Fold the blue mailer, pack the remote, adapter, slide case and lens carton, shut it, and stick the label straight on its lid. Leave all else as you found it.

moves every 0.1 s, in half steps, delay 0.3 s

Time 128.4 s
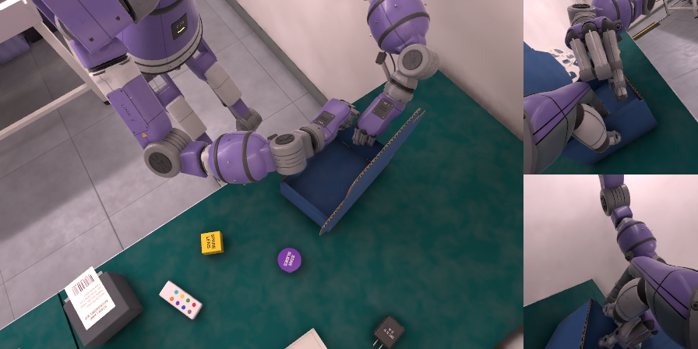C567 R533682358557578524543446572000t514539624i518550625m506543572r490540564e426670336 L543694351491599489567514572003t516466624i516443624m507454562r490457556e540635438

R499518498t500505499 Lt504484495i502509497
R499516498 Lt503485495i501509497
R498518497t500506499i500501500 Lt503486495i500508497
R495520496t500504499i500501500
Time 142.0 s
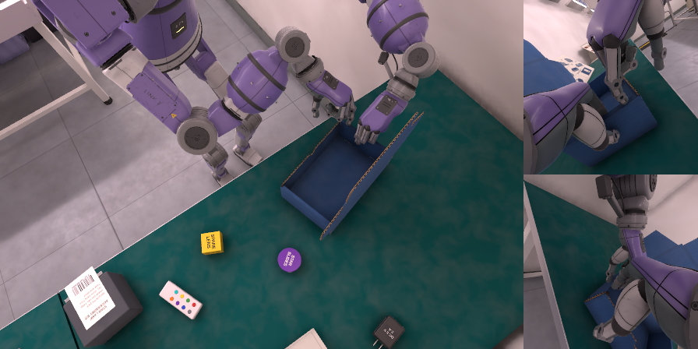C567 R525685364497597475593494464046t515505625i514590625m506543574r490540566e444668348 L544694352484597480566526571000t516462623i516443624m506453564r490457556e538639439

R503504498
R503496496i502494501
R500494496
R500500496
R500510496i499498500
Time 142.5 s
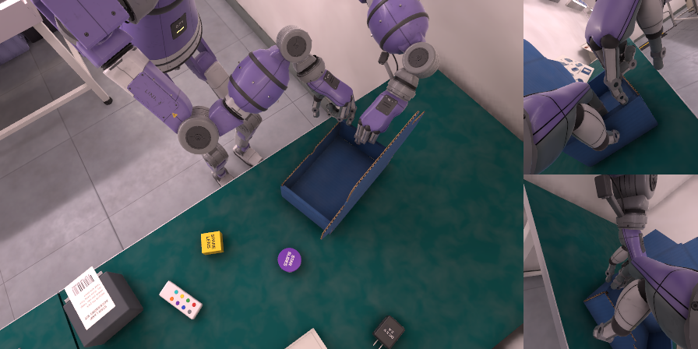C567 R525685363495597476593496464046t515505625i516590625m506543574r490540566e445667348 L544695352483597480566526571000t516463623i516443624m506453563r490457556e538639439

R499520494 L498528501
R496526493 L497528499504498500500t500492498i501507498
R495530491i499500500 Lt500497499i500502499m500501500
R497534490i500501500 L498528501504500503500t500501500i500499500m500500501
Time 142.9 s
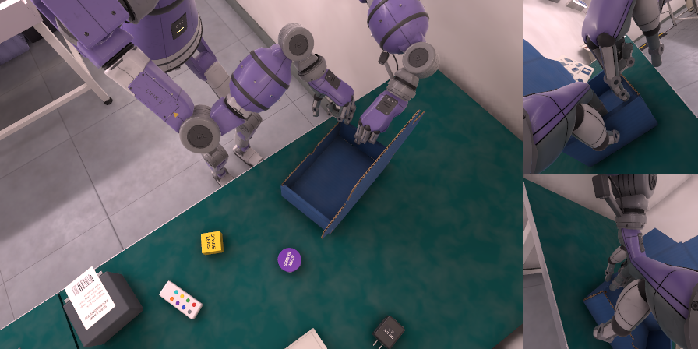C567 R525684363493597476593498463044t515505625i517585626m506543574r490540566e445667349 L544695352484597480566526571000t516463623i516443624m506453563r490457556e538639439

R497534490i500502500 L501526502502500503500m500500501
R497534490 L502526503500500504500t501501500i500498500m500501500
Ri501504501 Lt501501500i500497500m500501500
Ri502504501 Lt500502500m500501501r500500501
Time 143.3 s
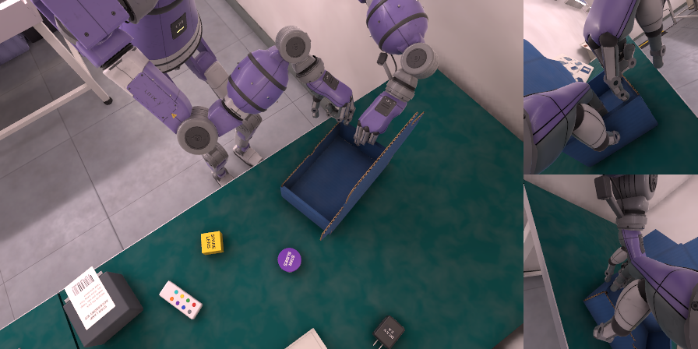C567 R525685363496597476593495464044t515505625i514585625m506543574r490540566e444668348 L543695351485597481566524571002t515464623i516443624m506452563r490457556e538639439

Ri502505501
Ri503505501 Lm500502501
Ri503506501
Lm500502502
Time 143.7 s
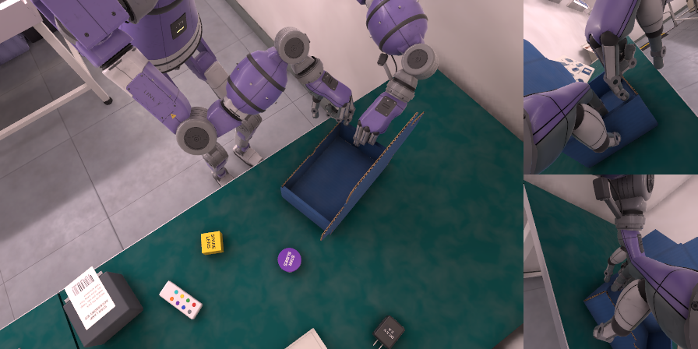C567 R525685363497597475593494464044t515505625i514585625m506543574r490540566e443668348 L543695351483596480565526571007t516467624i516440624m506452563r490457556e538640439

Ri503507501
R497528490t500501500i502501500 L502520503m500502502
R499506489t500503500i501500500 L500502504e505492504
R498480488504504511500i500499500 L499478503m500502502e509480511
R487458480504508507500t500499500i500499500 L500444500e512470514
R470450471503516501500t500508500i500490500m500500499r500500499 L497420504t500501500i499499500m500501503r500502503e514464517
